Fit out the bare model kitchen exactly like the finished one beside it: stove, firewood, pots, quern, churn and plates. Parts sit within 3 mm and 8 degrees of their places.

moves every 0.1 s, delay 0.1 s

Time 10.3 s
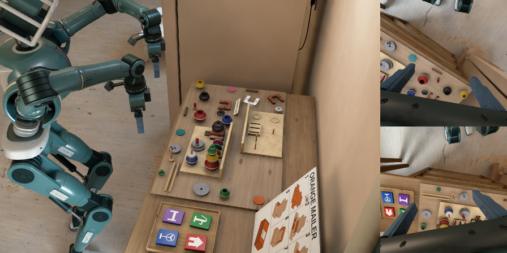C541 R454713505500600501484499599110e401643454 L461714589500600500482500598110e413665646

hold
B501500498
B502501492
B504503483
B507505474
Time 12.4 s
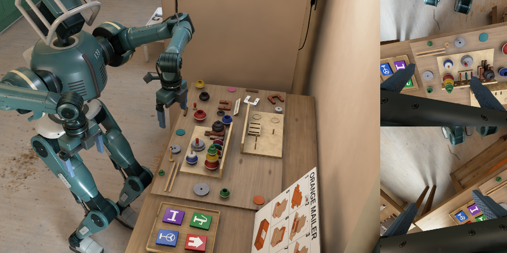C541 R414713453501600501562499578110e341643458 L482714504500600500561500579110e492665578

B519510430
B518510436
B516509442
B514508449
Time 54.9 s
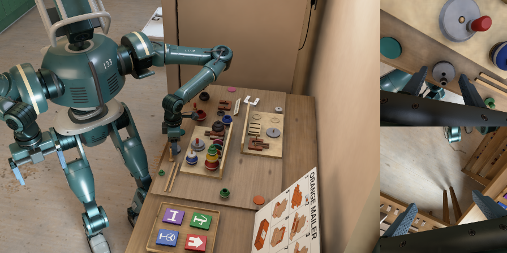C541 R388713444501600500585499553110e321643474 L481771530499600500506500400064e527703588

hold
hold
L500500500500500500478
hold
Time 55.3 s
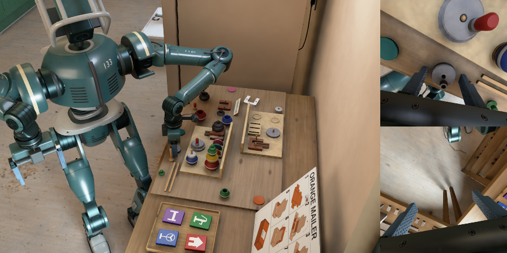C541 R388713444501600500585499553110e321643474 L481772530499600499506500400060e527703588

hold
hold
hold
hold
L500500500500500500495
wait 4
L500490500
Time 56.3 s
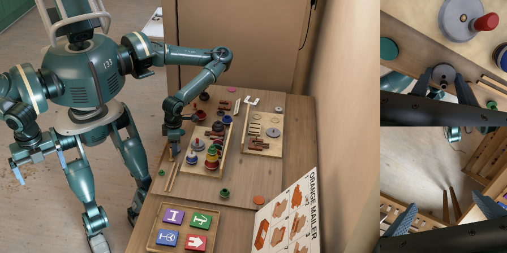C541 R388713444501600500585499553110e321643474 L481772530499600500506500400045e527703588

L501479501500501500500
L508467502500505500500
L518459504501510500500
L532460507501518500500
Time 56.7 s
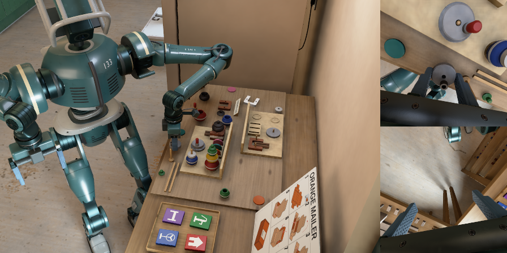C541 R388713444501600500585499553110e321643474 L484759531499600500498500400045e527697593

L543467509500526499500
L551475511500530499500
L554483512501532499500
L556489512501534500500
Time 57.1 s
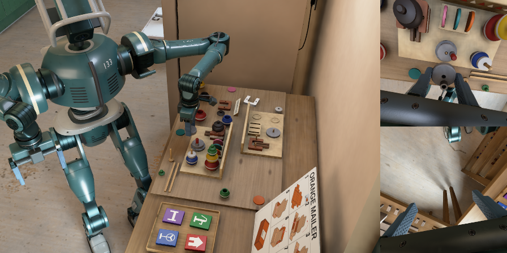C541 R388713444501600500585499553110e321643474 L503748534499600500462500407045e524694608

L557493512500535500500
L558496513500535499500
L558498512500535499500
L558500511500535499500
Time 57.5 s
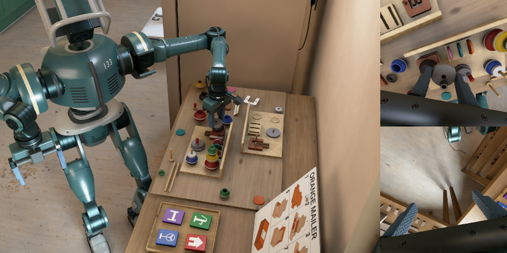C541 R388713444501600500585499553110e321643474 L528745540499600500421499438045e522694614

L558502512500536499500
L558504512500535499500e503498495
L558506512500535499500e504497490
L558510511500535499500e506499485
